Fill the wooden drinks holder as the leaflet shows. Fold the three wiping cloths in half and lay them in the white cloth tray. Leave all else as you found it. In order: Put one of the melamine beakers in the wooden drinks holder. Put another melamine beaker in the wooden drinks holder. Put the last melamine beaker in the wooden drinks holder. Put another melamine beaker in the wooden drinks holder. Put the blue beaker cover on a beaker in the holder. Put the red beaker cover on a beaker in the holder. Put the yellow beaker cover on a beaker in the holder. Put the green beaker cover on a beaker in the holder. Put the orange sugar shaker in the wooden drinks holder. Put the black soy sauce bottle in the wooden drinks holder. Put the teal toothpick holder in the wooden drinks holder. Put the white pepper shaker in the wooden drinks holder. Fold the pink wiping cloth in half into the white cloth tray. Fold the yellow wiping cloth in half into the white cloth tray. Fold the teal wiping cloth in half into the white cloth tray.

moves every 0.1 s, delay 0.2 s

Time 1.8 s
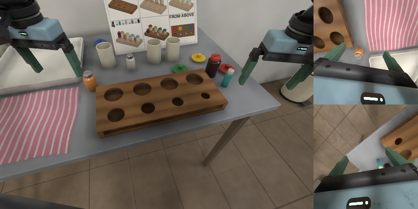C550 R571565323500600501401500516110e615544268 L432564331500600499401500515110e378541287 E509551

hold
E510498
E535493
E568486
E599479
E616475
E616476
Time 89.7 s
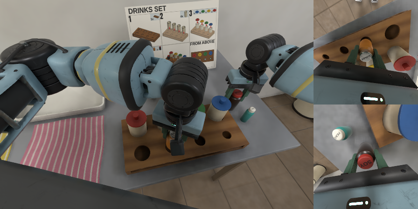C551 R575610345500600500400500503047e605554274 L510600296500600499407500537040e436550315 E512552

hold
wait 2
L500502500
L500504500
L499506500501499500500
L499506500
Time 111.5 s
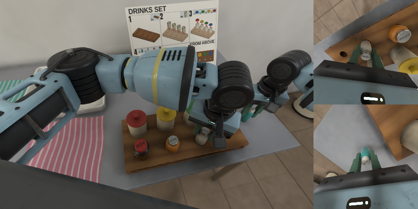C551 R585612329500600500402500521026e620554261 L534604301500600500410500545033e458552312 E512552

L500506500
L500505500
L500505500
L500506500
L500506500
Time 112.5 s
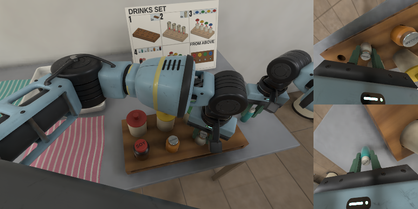C551 R585612329500600500402500521026e620554260 L534610301500600500410500545033e458555311 E512552

hold
hold
hold
L500500500500500500516
hold
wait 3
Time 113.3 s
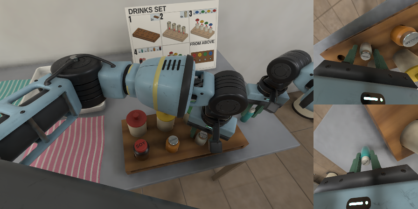C551 R585612329500600500402500521026e620554261 L534610301500600500410500545049e458555311 E512552

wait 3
R500497500 L500494500
R500493500 L500486500
R500486500 L500474500
R500482500 L500465500
R500479500 L499461500
R500478500 L497462500
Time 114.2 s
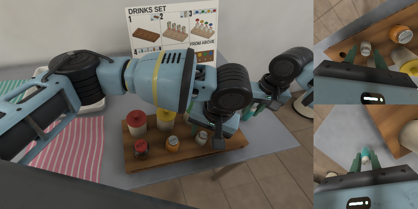C551 R585608329500600500402500521026e620552260 L534601301500600500410500545049e458550312 E512552

R499479499 L489468502
R498482497 L479478504e483486505
R494487493 L468489506499499501500e471492507
R490492488 L461495508e462496507
R488497484 L458498509500499500500e456490506
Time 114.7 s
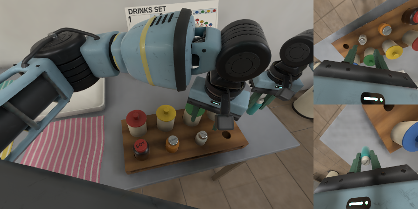C551 R584597328500600500402500521026e621548260 L527585303500600500410500544049e451542315 E512552

R488498483 L458498509500499500500e456488503
R487500482 L458499508
R486499482 L458498508500498500500
R486500482 L457499508
R486499483 L457499508499499501500
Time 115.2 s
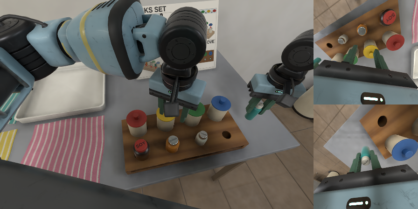C551 R576596318500600500402500521026e623548257 L502584308501600500409500542049e426540316 E512552

R485499484 L458498508499499501500
R484500487e500498501 L458498509
R482501490e497498505 L458499509500499500500e458498485
R480501493e494500508 L458499508500498500500
R479502495 L458498509
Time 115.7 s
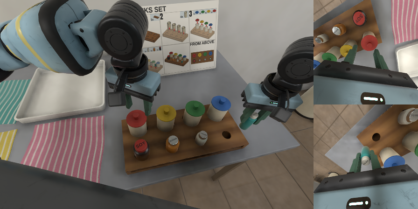C551 R569596311500600500402500521026e623548257 L481583312500600500409500540049e403540310 E512552

R481503496 L458498509500499501500
R486505497 L459498508500499501500
R491508497 L462499507
R495509499 L472499505500499500500
R499506500 L483499503
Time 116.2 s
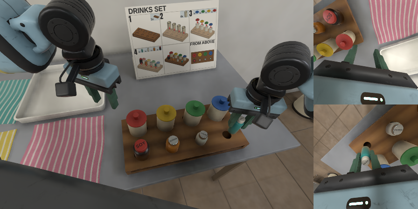C551 R559598308500600500402500521026e620549261 L456582316500600500408500538049e383541298 E512552

R501503500 L492500502
hold
hold
hold
R500501500
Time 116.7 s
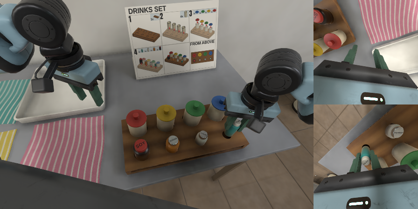C551 R559600308500600500402500521026e620550261 L451581317500600500407500538049e379541295 E512552

R500504501
R500506501
R499506500
R499505500
R500505500
R500505500
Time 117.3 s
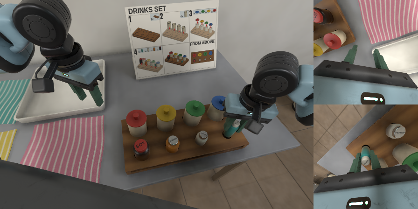C551 R558602308500600500402500521026e619552261 L451581317500600500407500538049e380541295 E512552

R500506500
R500506500
R500506499
R500505500
R500505500
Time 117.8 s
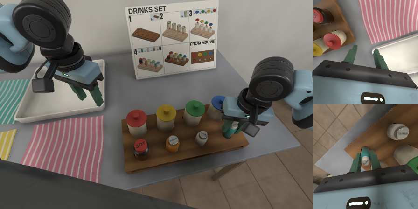C551 R558605308500600500402500521026e619553261 L451581317500600500407500538049e380541295 E512552

R500506500
R500506500
R500505500
R500505500
R500506500
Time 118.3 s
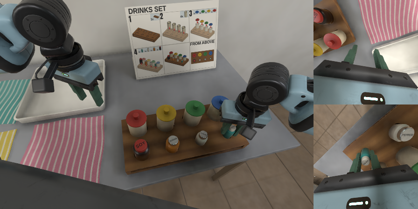C551 R558608308500600500402500521026e619555261 L451581317500600500407500538049e380541295 E512552

R500500500
hold
hold
hold
hold
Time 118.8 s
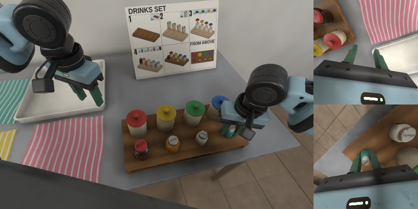C551 R558609308500600500402500521026e619555261 L451581317500600500407500538049e380541295 E512552

hold
R500500500500500500516
hold
hold
hold
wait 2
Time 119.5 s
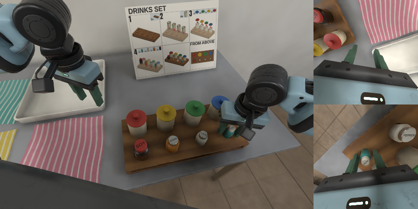C551 R558609308500600500402500521042e619555261 L451581317500600500407500538049e380541295 E512552

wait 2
R500494500
R500487500
R500476500
R501467500
R502463497
R504463493
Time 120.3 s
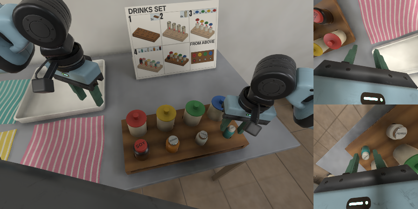C551 R558599308500600500402500521042e620551261 L451581317500600500407500538049e380541295 E512552

R506466489
R508470485e509483491
R507478487500500500500
R504486491
R502494496
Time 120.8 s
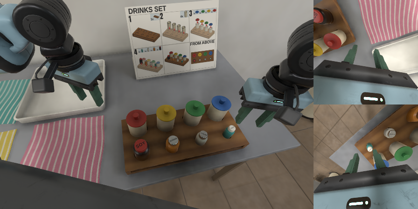C551 R562582302500600500402500521042e623542258 L451581317500600500407500538049e380541295 E512552

hold
hold
hold
R500500500 B501502503
B501507507
B502512512
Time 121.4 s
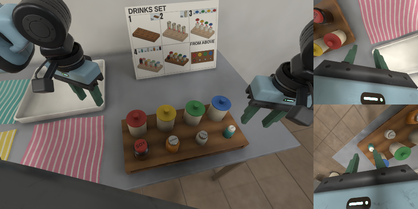C551 R562580301500600500402500520042e624542257 L451581317500600500407500538049e380541296 E512552

B503517517
B505521521
B505525525
B505529529
B506532532
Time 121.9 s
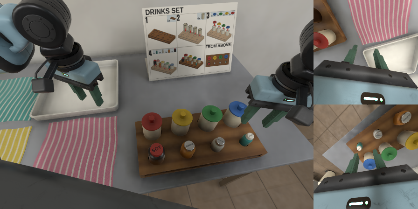C551 R562580301500600500402500520042e623542257 L451581317500600500407500538049e379541295 E512552

B507534534
B507535535
B506536536
B506537537
B506536537
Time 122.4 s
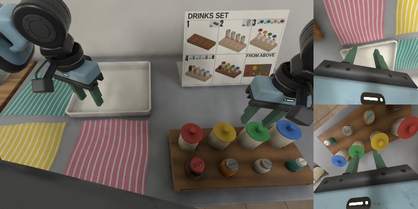C551 R562580301500600500402500520042e624542257 L451581317500600500407500538049e379541295 E512552

B507535536
B507534534
B506531531
B505528528
B504525525
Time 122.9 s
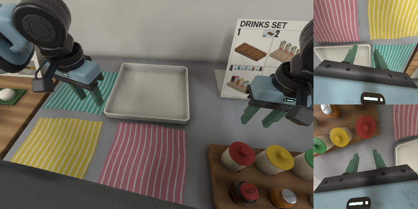C551 R562580301500600500402500520042e624542257 L451581317500600500407500538049e380541295 E512552

B504521521
B504516517
B503511512
B501507507
hold
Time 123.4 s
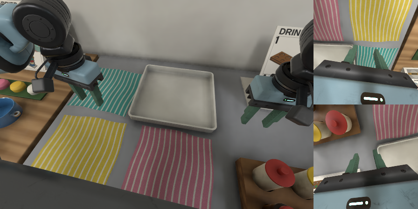C551 R562580301500600500402500520042e624542257 L451581317500600500407500538049e380541295 E512552

hold
hold
hold
hold
hold
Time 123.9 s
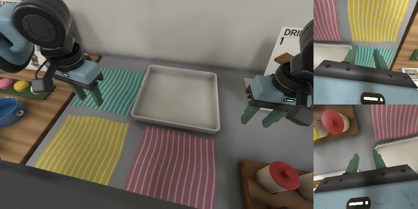C551 R562580301500600500402500520042e624542257 L451581317500600500407500538049e379541295 E512552

hold
hold
E489503
E470508
E453512
E452512
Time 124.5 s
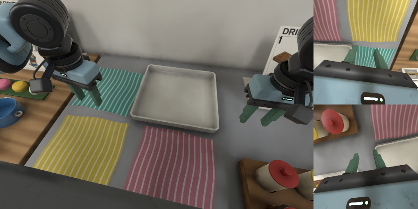C552 R557580305500600500401500514042e622542266 L446581314500600500405500531049e376540287 E508553

hold
hold
hold
hold
hold
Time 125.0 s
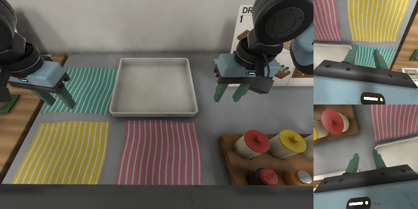C554 R546579313500600500400500500042e616541284 L435580306500600500402500518049e369540270 E500555

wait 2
R499501498500497500500 L502501499500502500500
R498502496500494500500 L505502497500505500500
R496504494500490500500 L509504495500510500500
R494506492500487500503 L513506494500513500500
R494507490500484500500 L515507493500515500500
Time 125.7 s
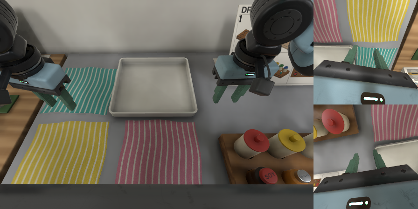C554 R545581311500600500401500488042e616542284 L438582305500600500404500528049e370540271 E500555

R494507489500483500500 L515507493500516500500
R493507489500483500500 L516507492500516500500
R493507489500483500500 L516507492500516500500
R493507489500483501500 L516507492500516500500
R494507490499483501500 L515507492500516500500
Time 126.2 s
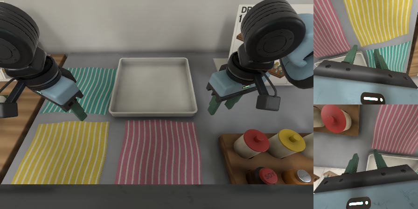C554 R542584306500600500408500460045e614544285 L445585301500600500415500553049e374543276 E500555

R494507489499483500500 L515507492500516500500
R493507489500483500500 L515508492500516500500
R493507489500483500500e497501502 L516508492500516500500e512501511
R494507489500483500503 L516507493500515500500
R494507489500483500500 L515506493500515500500
